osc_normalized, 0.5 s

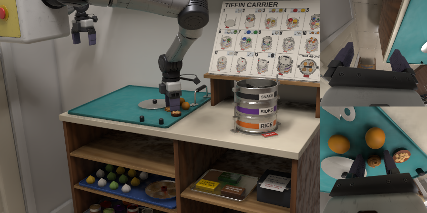R 475 -251 24, 0 0 -100, -62 -78 0, 49. L 559 300 239, 0 0 -100, 0 -100 0, 94. Base. Camera -860 -1215 532, 76 58 -29, 60 -80 -5

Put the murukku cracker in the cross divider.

[0.000, 0.000, 0.000, 0.000, 0.000, 0.000, 0.08, 0.000, 0.000, 0.000, 0.000, 0.000, 0.000, -1.00, 0.000, 0.000, 0.000]
